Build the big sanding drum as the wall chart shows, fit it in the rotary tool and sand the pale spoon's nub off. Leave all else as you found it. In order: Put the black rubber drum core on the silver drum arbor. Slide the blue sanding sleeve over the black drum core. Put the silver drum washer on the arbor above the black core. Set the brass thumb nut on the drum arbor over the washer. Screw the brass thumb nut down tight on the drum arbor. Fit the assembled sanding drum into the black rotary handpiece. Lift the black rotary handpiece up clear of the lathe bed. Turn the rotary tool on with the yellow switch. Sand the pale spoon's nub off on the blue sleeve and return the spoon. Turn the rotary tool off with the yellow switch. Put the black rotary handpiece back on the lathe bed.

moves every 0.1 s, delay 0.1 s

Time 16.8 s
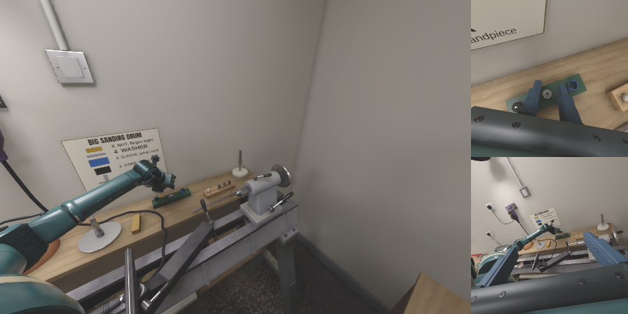C526 R556496282427521565568518571110e620557249 L424614402499577563600500501028e393579301 E518526

L523503515
L513506508
L504504503
L501502501
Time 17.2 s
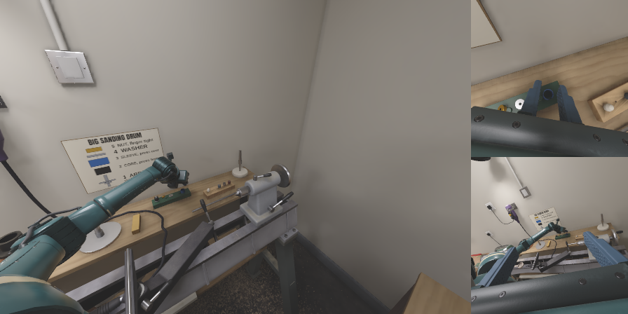C526 R556496282427521565568518571110e620557249 L433615407499577563600500501028e400582306 E518526

hold
hold
hold
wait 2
L499500500
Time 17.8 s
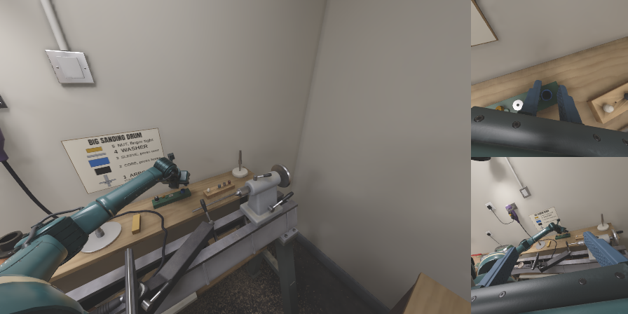C525 R556496282427521565568518571110e620557250 L433616407499577564600500501028e400582306 E518526

hold
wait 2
L500506499501500500500
L501512499
L501515499
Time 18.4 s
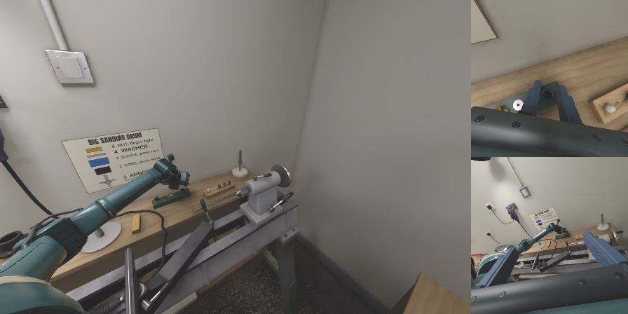C525 R556496282427521565568518571110e620557250 L433618407499577564600500501028e400583305 E518526

L501513499
L500509500
L500505500
hold
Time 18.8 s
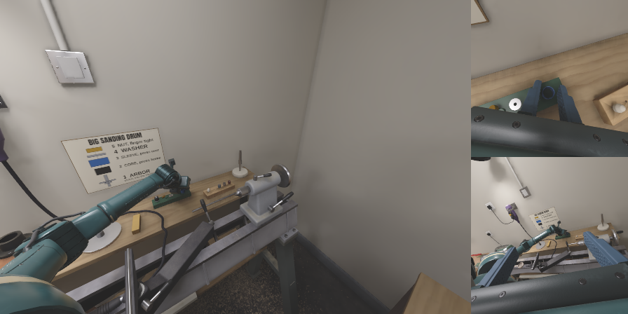C525 R556496282427521565568518571110e620557250 L433622407499577564600500501028e400584305 E518526

L500501500
L500500500501500499472
hold
L500500500500500500500
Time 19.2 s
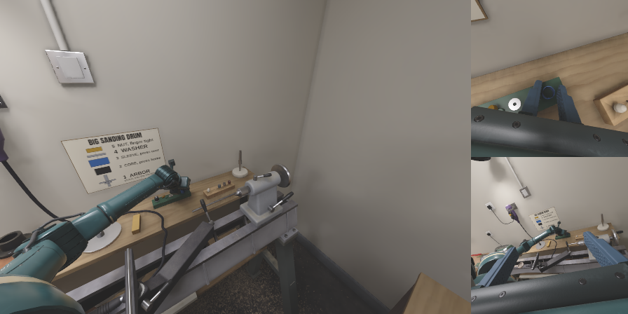C525 R556496282427521565568518571110e620557250 L433623407500576565600500501020e400584304 E518526

hold
hold
hold
L500488500
L498477499
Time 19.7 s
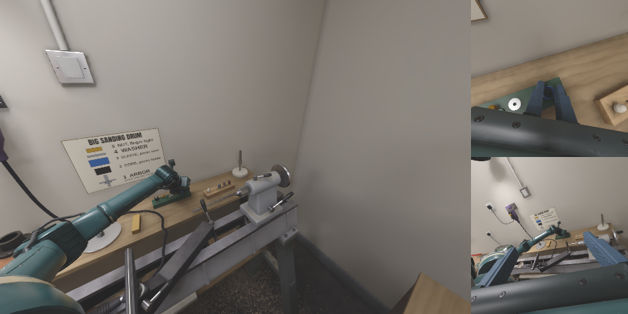C525 R556496282427521565568518571110e620557250 L433622407499576565600500501019e400584304 E518526

L489477493502500500500
L479485485504500500500
L472492480506500500500
L469497479506500500500
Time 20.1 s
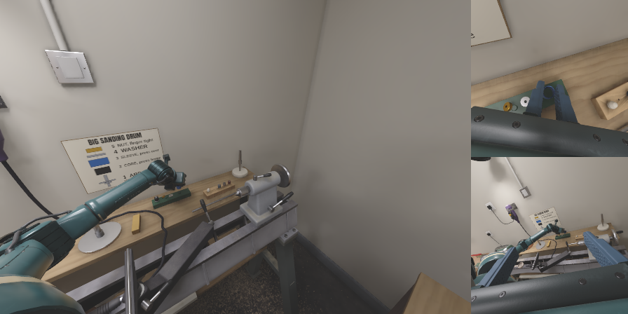C525 R556496282427521565568518571110e620557250 L425613402499573569600500501019e390579298 E518526

L469500479506500500500
L469500479506500500500
L472500480506500500500
L477501483505500500500
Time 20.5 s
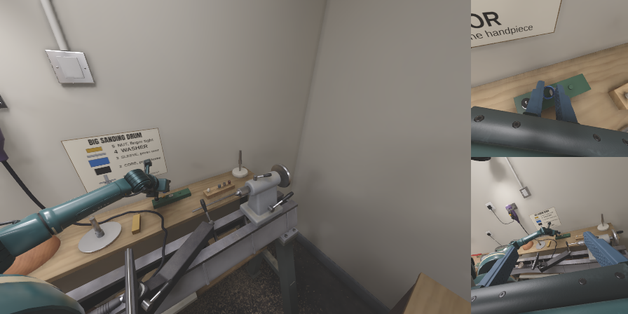C525 R556496282427521565568518571110e620557250 L412613393499566575600500502019e377570286 E518526

L487506490
L495509497
L499507500500500500500
hold
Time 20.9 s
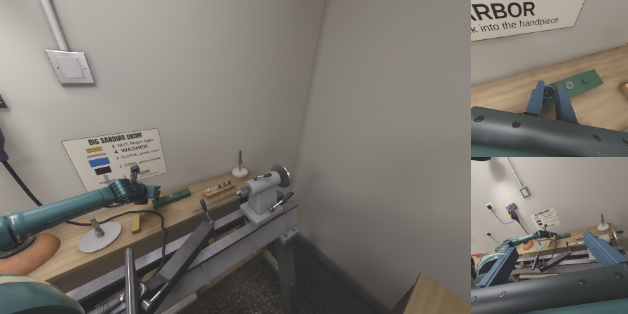C525 R556496282427521565568518571110e620557250 L409616390499564577600500502019e375566283 E518526

hold
hold
L499501500500501500500
L498503501
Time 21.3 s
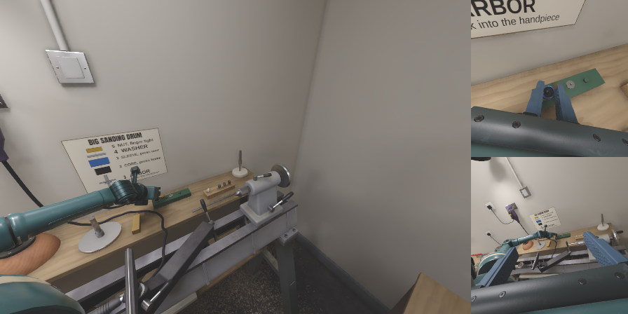C525 R556496282427521565568518571110e620557250 L409616390499564577600500501019e375566283 E518526

hold
L500503500
L501501501
L500501502
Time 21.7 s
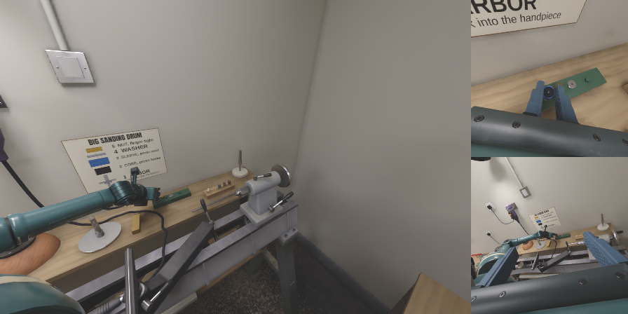C525 R556496282427521565568518571110e620557250 L408617391500564577600500501019e375567283 E518526

L500501502
hold
L500502502498500501500
L499503502496500501500
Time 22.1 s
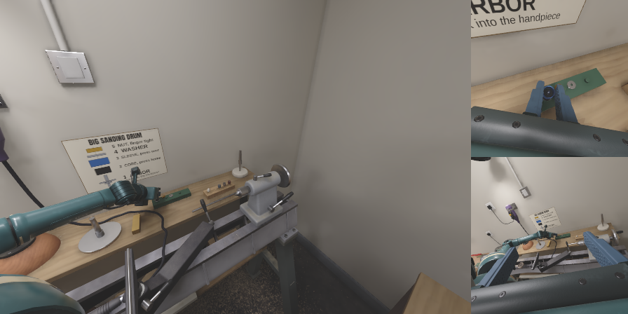C525 R556496282427521565568518571110e620557250 L409617391500565576600500500019e376567284 E518526

L499504502494500500500
L499505501493499500500
L499507501491499500500
L499508501489500500500
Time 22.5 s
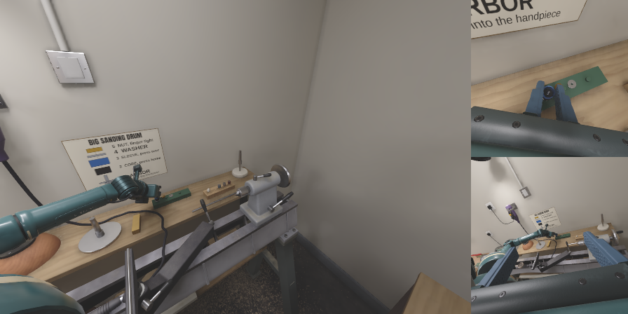C525 R556496282427521565568518571110e619557250 L409617392500572570600500501019e377569286 E518526

L498509501492500500500
L498510500
hold
hold
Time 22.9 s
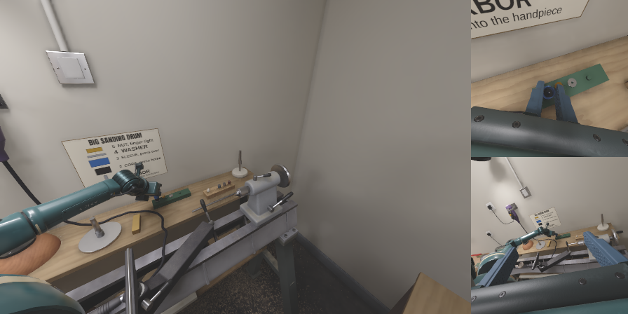C525 R556496282427520565568518571110e619557250 L409618392500575566600499501019e378570288 E518526

L498510500
hold
hold
L498506500
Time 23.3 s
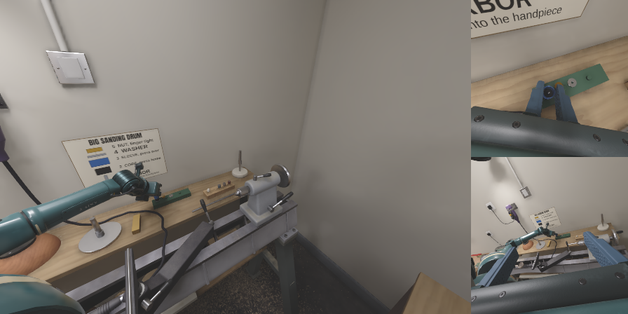C525 R556496282427521565568518571110e619557250 L409618392500575566600499501019e378570288 E518526

L498503500
L499500500
L500499500499500501500
hold
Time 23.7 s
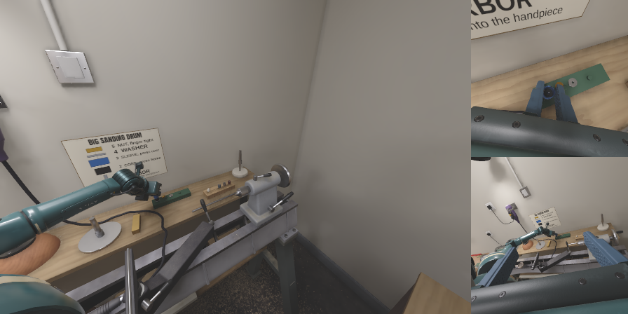C526 R556496282427521565568518571110e620557249 L409617391499577564600500501019e379570287 E518526

L501499500
hold
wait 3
L499501500
L499502500
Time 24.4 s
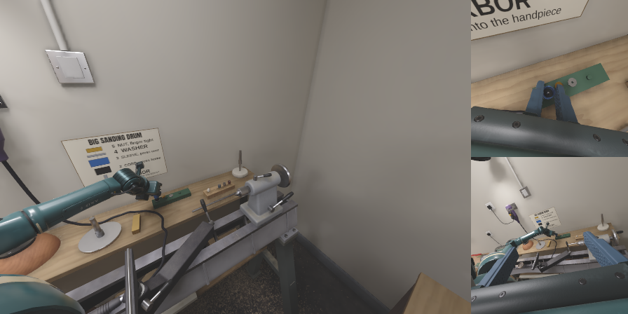C525 R556496282427521565568518571110e620557250 L409617391500577564600500501019e379570288 E518526

L499504500
L500504500
L499506500
hold
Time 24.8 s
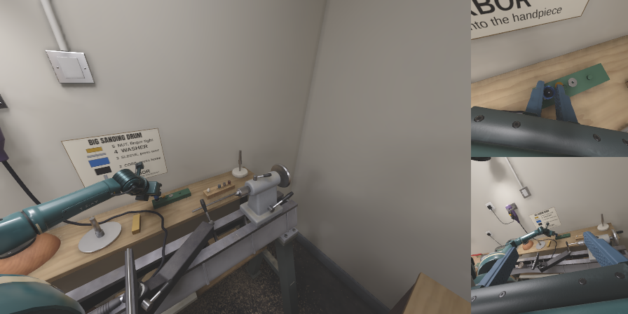C525 R556496282427521565568518571110e619557250 L409617392500576565600500501019e378570288 E518526

hold
hold
L499505499499500498500
L499504499499500495500
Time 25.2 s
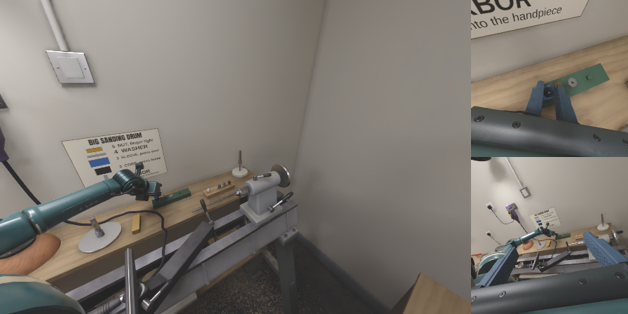C525 R556496282427521565568518571110e619557250 L409617392501576565600498501019e378570287 E518526

L499504500499500494500
L499503500499500496500
L500503500500500498500
L501503500
